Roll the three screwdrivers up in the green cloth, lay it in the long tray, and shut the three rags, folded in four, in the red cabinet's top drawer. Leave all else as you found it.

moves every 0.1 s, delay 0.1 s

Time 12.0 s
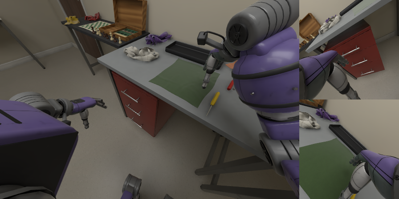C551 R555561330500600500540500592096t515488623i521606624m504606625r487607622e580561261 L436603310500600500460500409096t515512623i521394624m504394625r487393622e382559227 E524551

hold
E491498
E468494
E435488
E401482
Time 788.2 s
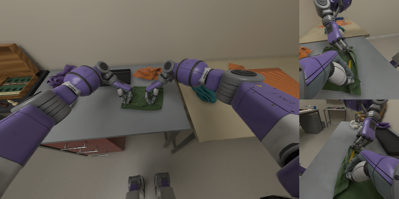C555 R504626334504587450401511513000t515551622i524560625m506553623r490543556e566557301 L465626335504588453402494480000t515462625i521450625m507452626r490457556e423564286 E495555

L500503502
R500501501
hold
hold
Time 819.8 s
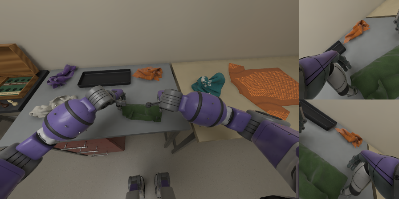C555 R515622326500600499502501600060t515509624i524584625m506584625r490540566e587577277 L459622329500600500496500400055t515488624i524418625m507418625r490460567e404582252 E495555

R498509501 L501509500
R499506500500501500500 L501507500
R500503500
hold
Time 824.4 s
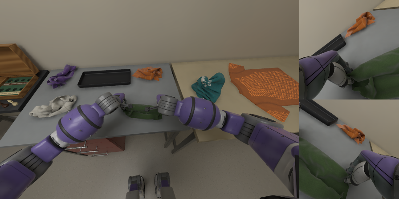C555 R514630327500600500503500600000t515537625i524549625m507549626r490540564e585580275 L460630329500600500509500400000t516463625i526451625m507451625r490460563e409586251 E495555

Ri495488495r500500497 Lr500500497
Ri495489495r500500497 Lr500500497
Rr500500497
Ri497488495r500501497 Lr500499498
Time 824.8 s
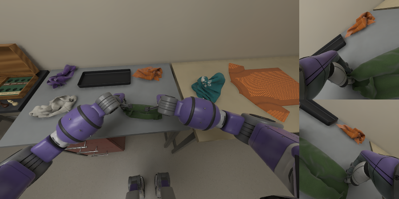C555 R514630327500600500503500600000t515537625i524548625m506548626r490540561e585580275 L460630329500600500509500400000t517463625i525450626m508451625r490460559e409586251 E495555

Lr500499498
Ri494490496r500501498 Lm497512494
Rr500501498 Lr500499499
hold
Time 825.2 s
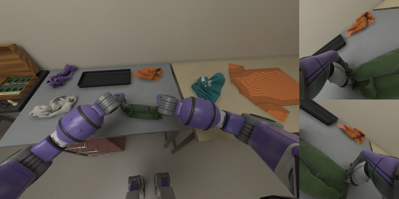C555 R514630327500600500503500600000t514538625i524548625m506548626r490542558e585580275 L460630329500600500509500400000t516463625i525451625m505452625r490459557e409586251 E495555

Ri496489495r500501499 Lr500499499
Li495513494r500499499
Rr500501499
hold
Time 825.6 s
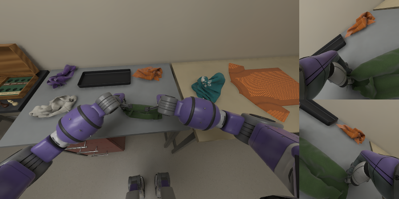C555 R514630327500600500503500600000t514538625i521549625m506548626r490543556e585580275 L460630329500600500509500400000t515463625i522450626m503453625r490457556e409586251 E495555

hold
Ri499486494
hold
hold
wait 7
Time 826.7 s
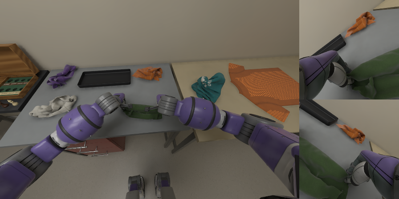C555 R514630327500600500503500600000t514538625i522549625m506548626r490543556e585580275 L460630329500600500509500400000t515462625i521449626m503453625r490457556e409586251 E495555

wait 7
R500499500 L500499500
R500497501 L500497501
R500494501 L500494501
R499492501 L500492501
R499491501 L500491501
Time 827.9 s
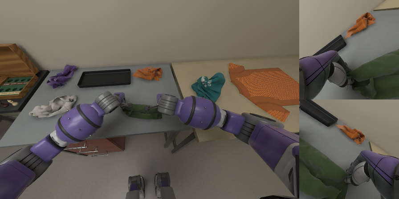C555 R514629327500600500503500600000t514538625i522549625m506548626r490543556e585579276 L460629329500600500509500400000t515462625i521449626m503453625r490457556e409586251 E495555

R499492501 L500491502
R499492501 L500492502500501500500
R499492501 L500492501
R499491502 L499492501
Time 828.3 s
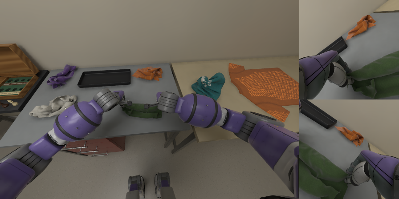C555 R514625327500600500503500600000t514538625i522549625m506548626r490543556e585579277 L460625330500600500508500400000t515462625i521449626m503453625r490457556e408585252 E495555

R499491502 L500492501
R500493501 L500493501
R500496500 L500495501
hold
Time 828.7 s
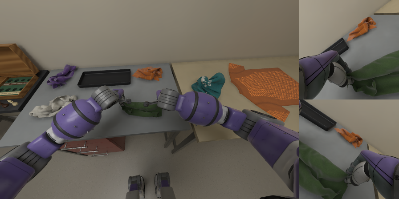C555 R514622328500600500503500600000t514538625i522549625m506548626r490543556e585578278 L460622330500600500508500400000t515462625i521449626m503453625r490457556e408585253 E495555

hold
R500500500
hold
hold
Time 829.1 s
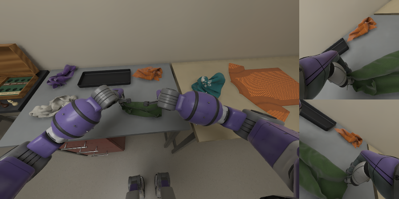C555 R514622328500600500503500600000t514538625i522549625m506548626r490543556e585578278 L460622330500600500508500400000t515462625i521449626m503453625r490457556e408585254 E495555

hold
hold
hold
hold
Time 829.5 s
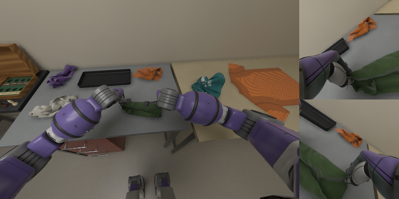C555 R514622328500600500503500600000t514538625i522549625m506548626r490543556e585578278 L460622330500600500508500400000t515462625i521449626m503453625r490457556e408585254 E495555

hold
hold
hold
hold
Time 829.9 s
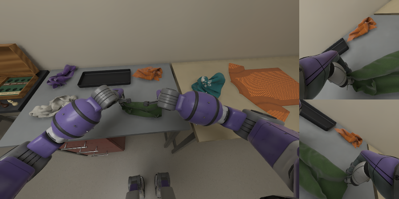C555 R514622328500600500503500600000t514538625i522549625m506548626r490543556e585578278 L460622330500600500508500400000t515462625i521449626m503453625r490457556e408585254 E495555

hold
hold
hold
hold
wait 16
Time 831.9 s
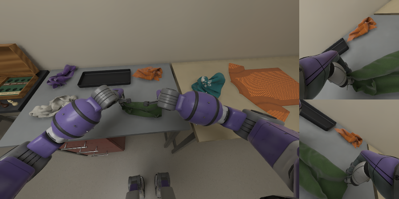C555 R514622328500600500503500600000t514538625i522549625m506548626r490543556e585578278 L460622330500600500508500400000t515462625i521449626m503453625r490457556e408585254 E495555

hold
hold
hold
hold
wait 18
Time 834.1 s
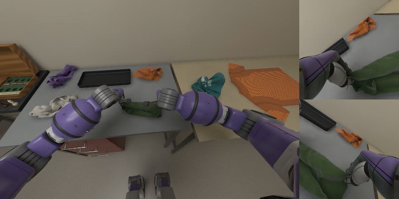C555 R514622328500600500503500600000t514538625i522549625m506548626r490543556e585578278 L460622330500600500508500400000t515462625i521449626m503453625r490457556e408585254 E495555

hold
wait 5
R499497501 L499497500
R498493503501499500500 L498493500501500500500
R497490504502498500500 L497490501502500500500
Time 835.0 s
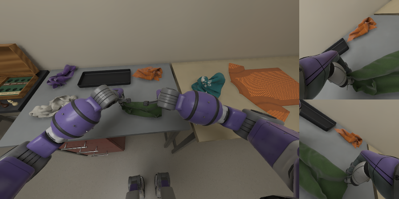C555 R513621328500600500503500600000t514538625i522549625m506548626r490543556e585578278 L460621330500600500508500400000t515462625i521449626m503453625r490457556e408584254 E495555

R497488505502498500500 L497488502502500500500
R496487506502498500500 L496487503502500500500
R495487507502497500500e498493509 L495487503502500500500
R495487508502497500500 L494487503
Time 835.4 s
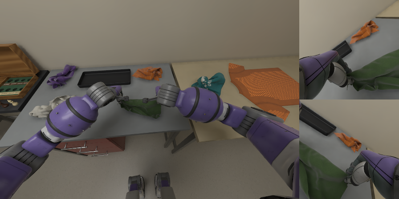C555 R512616330500600503500497600000t514538625i522549625m506548626r490543556e584576280 L458616331500600503508503400000t515462625i521449626m503453625r490457556e406583254 E495555

R495487508502498500500 L494487503502500501500
R494487508502498500500 L494487504503501501500e493492502
R494487508503498500500 L494487504503501500500
R493487509504497500500 L493487505503501500500
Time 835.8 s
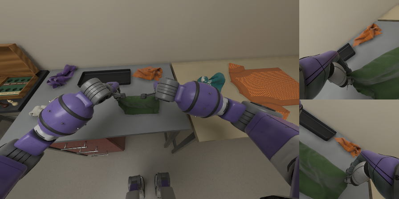C555 R509610334500600506496494600000t514538625i522549625m506548626r490543556e583574283 L456610333499600507507507400000t515462625i521449626m503453625r490457556e404581255 E495555

R492487509504497500500 L492487506504501500500
R492487510504497501500 L492487506504501500500
R491486511504498501500 L491487507504501500500
R491486512504498500500 L490486508504501500500
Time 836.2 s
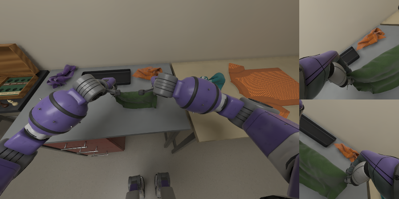C555 R506605338499599512492488599000t514538625i522549625m506548626r490543556e581573286 L453605336499599512506512401000t515462625i521449626m503453625r490457556e401578254 E495555

R491487511504497500500 L491487508503501500500
R492489509 L492489506503501500500
R494492507502498501500 L494492505
R497496504 L497496503501500500500
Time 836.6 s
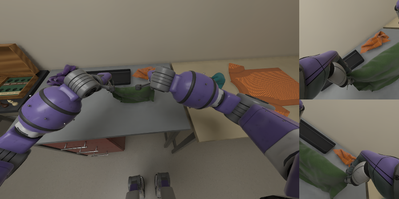C555 R502600343498599516489484598000t514538625i522549625m506548626r490543556e578571289 L449600339500599517505517401000t515462625i521449626m503453625r490457556e399576254 E495555

R499499501501500500500
R500500500 L500500500
hold
hold
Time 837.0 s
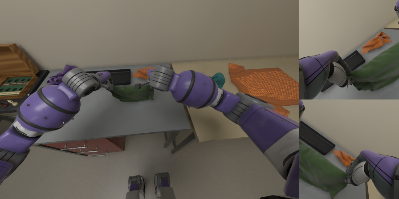C555 R502599344498598518489482598000t514538625i522549625m506548626r490543556e577571289 L448599339500599517505517402000t515462625i521449626m503453625r490457556e399575255 E495555

hold
hold
hold
hold
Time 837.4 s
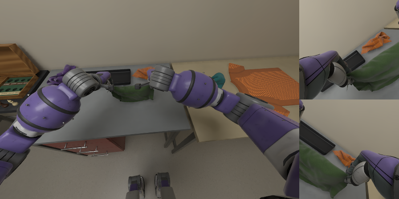C555 R502599344498598517489482598000t514538625i522549625m506548626r490543556e577571289 L448599339500599517505517402000t515462625i521449626m503453625r490457556e399575254 E495555

hold
hold
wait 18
B501502500
B501503500
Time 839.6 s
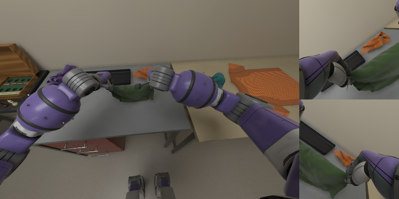C555 R502599344498598517489482598000t514538625i522549625m506548626r490543556e577571289 L448599339500599517505517402000t515462625i521449626m503453625r490457556e399575255 E495555

hold
hold
hold
B500501500
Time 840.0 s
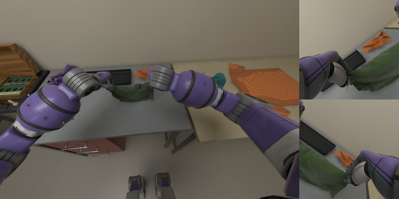C555 R502599344498598517489482598000t514538625i522549625m506548626r490543556e577571289 L448599339500599517505517402000t515462625i521449626m503453625r490457556e399575255 E495555

hold
B501502500
B501502500
B501503500
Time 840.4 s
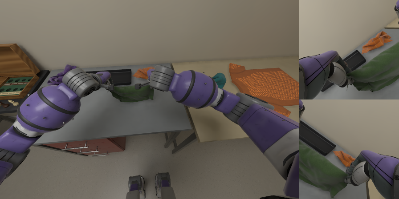C555 R502599344498598518489482598000t514538625i522549625m506548626r490543556e577571289 L448599339500599517505517402000t515462625i521449626m503453625r490457556e399575255 E495555

hold
B501503500
B502503500
B502504500
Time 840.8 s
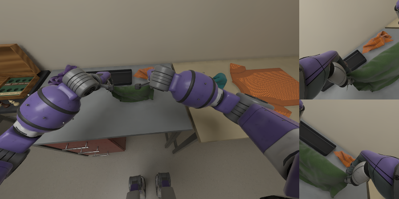C555 R502599344498598518489482598000t514538625i522549625m506548626r490543556e577571289 L448599339500599517505517402000t515462625i521449626m503453625r490457556e399575255 E495555

B501504500
B501504500
B502504500
B502504500
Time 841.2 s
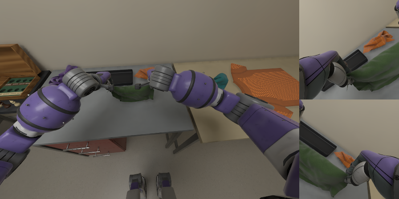C555 R502599344498598518489482598000t514538625i522549625m506548626r490543556e577571289 L448599340500599517505517402000t515462625i521449626m503453625r490457556e399575255 E495555

B502505500
B502505500
B502505500
B502505500
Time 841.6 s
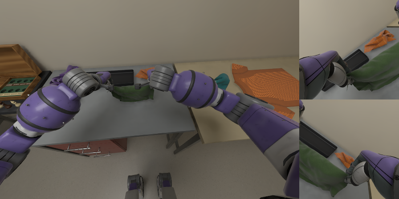C555 R502599344498598517489482598000t514538625i522549625m506548626r490543556e578571289 L448599339500599517505517402000t515462625i521449626m503453625r490457556e399575254 E495555

B502505500
B502505499
B501505499
B501506500
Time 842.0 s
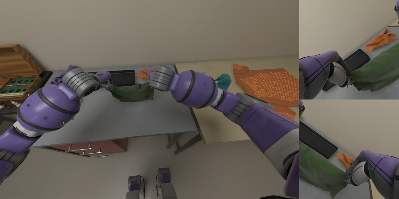C555 R502599344498598517489482598000t514538625i522549625m506548626r490543556e577571289 L448599339500599517505517402000t515462625i521449626m503453625r490457556e399575254 E495555

B502506500
B502505500
B502505500
B502505500
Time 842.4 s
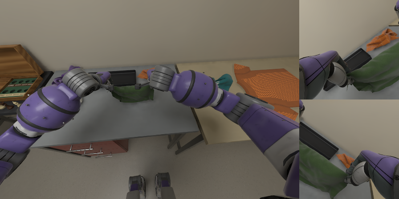C555 R502599343498598517489482598000t514538625i522549625m506548626r490543556e578571289 L449599339500599517505517402000t515462625i521449626m503453625r490457556e399575254 E495555

B502505500
B502505500
B502505500
B502504500
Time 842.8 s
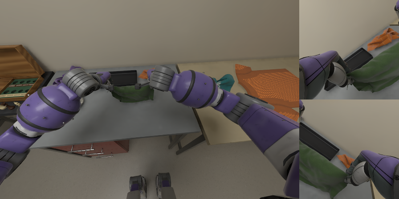C555 R502599344498598517489482598000t514538625i522549625m506548626r490543556e578571289 L448599339500599517505517402000t515462625i521449626m503453625r490457556e399575254 E495555

B501504500
B501504500
B501504500
B502504500
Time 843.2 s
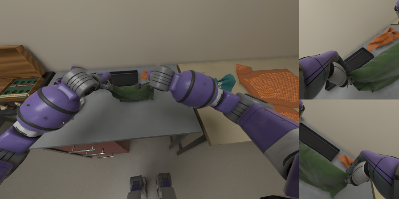C555 R502599344498598517489482598000t514538625i522549625m506548626r490543556e577571289 L448599339500599517505517402000t515462625i521449626m503453625r490457556e399575255 E495555

L500500500 B502503500
B501503500
B501503500
B501503500
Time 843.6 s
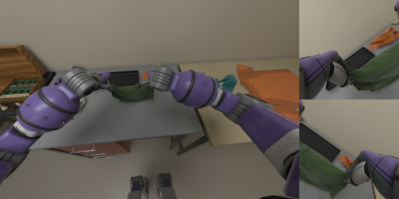C555 R502599343498598517489482598000t514538625i522549625m506548626r490543556e577571289 L448599339500599517505517402000t515462625i521449626m503453625r490457556e399575254 E495555

hold
B501502500
hold
hold
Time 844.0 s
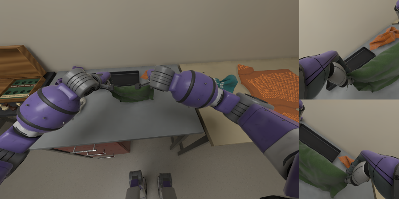C555 R502599344498598517489482598000t514538625i522549625m506548626r490543556e577571289 L448599339500599517505517402000t515462625i521449626m503453625r490457556e398575254 E495555

B500501500
hold
hold
B501502500
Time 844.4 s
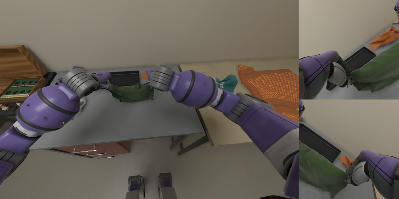C555 R502599344498598517489482598000t514538625i522549625m506548626r490543556e577571289 L448599339500599517505517402000t515462625i521449626m503453625r490457556e399575254 E495555

hold
hold
hold
B500501500
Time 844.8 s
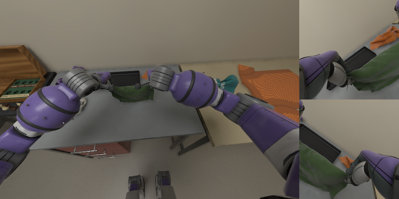C555 R502599343498598517489482598000t514538625i522549625m506548626r490543556e578571289 L449599339500599517505517402000t515462625i521449626m503453625r490457556e399575254 E495555

hold
B500501500
B501502500
hold
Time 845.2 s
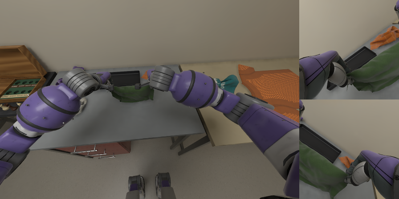C555 R502599344498598517489482598000t514538625i522549625m506548626r490543556e577571289 L448599339500599517505517402000t515462625i521449626m503453625r490457556e399575254 E495555

B501503500
B501503500
B501503500
B501503500
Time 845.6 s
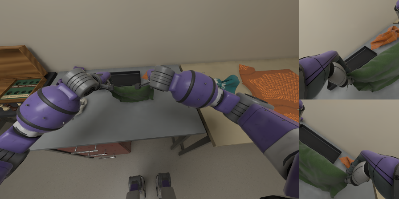C555 R502599344498598517489482598000t514538625i522549625m506548626r490543556e577571289 L448599339500599517505517402000t515462625i521449626m503453625r490457556e399575254 E495555

B501504500
B502504500
B502504500
B502504500
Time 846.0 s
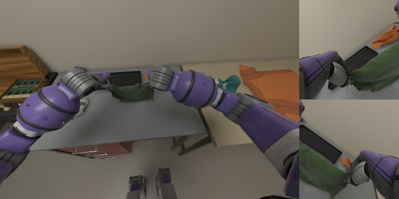C555 R502599344498598518489482598000t514538625i522549625m506548626r490543556e578571289 L448599339500599517505517402000t515462625i521449626m503453625r490457556e399575254 E495555

B501504500
B501505500
B502505500
B502505500
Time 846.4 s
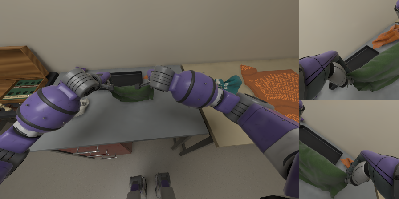C555 R502599344498598517489482598000t514538625i522549625m506548626r490543556e577571289 L448599339500599517505517402000t515462625i521449626m503453625r490457556e399575254 E495555

B502505500
B502505499
B502505499
B502505500
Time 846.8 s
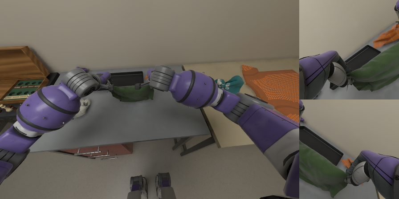C555 R502599344498598517489482598000t514538625i522549625m506548626r490543556e577571289 L448599339500599517505517402000t515462625i521449626m503453625r490457556e399575254 E495555

B502505500
B502505500
B502506500
B502505500
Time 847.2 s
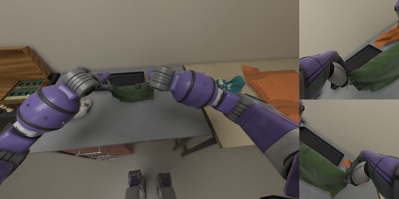C555 R502599344498598517489482598000t514538625i522549625m506548626r490543556e577571289 L448599339500599517505517402000t515462625i521449626m503453625r490457556e399575254 E495555

B502505500
B502505500
B502505500
B501505500
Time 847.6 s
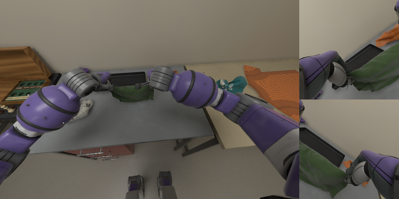C555 R502599344498598517489482598000t514538625i522549625m506548626r490543556e577571289 L448599339500599517505517402000t515462625i521449626m503453625r490457556e399575254 E495555

B501504500
B502504500
B502504500
B501504500
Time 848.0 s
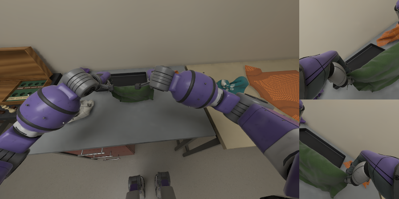C555 R502599344498598518489482598000t514538625i522549625m506548626r490543556e577571289 L448599339500599517505517402000t515462625i521449626m503453625r490457556e399575254 E495555

B501504500
B501503500
B501503500
B501503500
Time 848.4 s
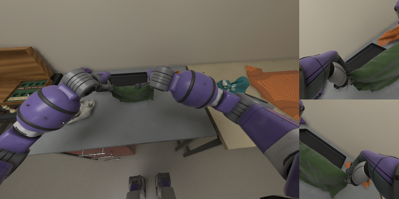C555 R502599344498598517489482598000t514538625i522549625m506548626r490543556e577571289 L448599339500599517505517402000t515462625i521449626m503453625r490457556e399575255 E495555

hold
B501502500
hold
B501502500
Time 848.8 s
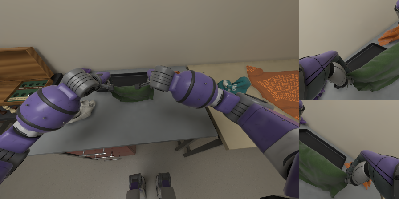C555 R502599344498598517489482598000t514538625i522549625m506548626r490543556e577571289 L448599339500599517505517402000t515462625i521449626m503453625r490457556e399575254 E495555

hold
hold
hold
B501503500
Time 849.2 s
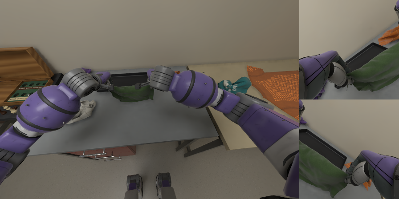C555 R502599344498598517489482598000t514538625i522549625m506548626r490543556e577571289 L448599339500599517505517402000t515462625i521449626m503453625r490457556e399575254 E495555

B504510500
B507518499
B508522499
B507520500
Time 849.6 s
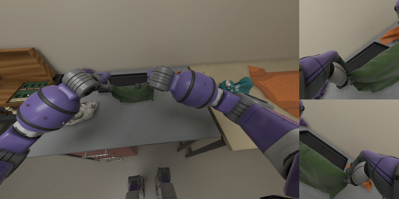C555 R502599344498598518489482598000t514538625i522549625m506548626r490543556e578571289 L448599339499599517505517402000t515462625i521449626m503453625r490457556e400575254 E495555

B505512500
hold
hold
hold
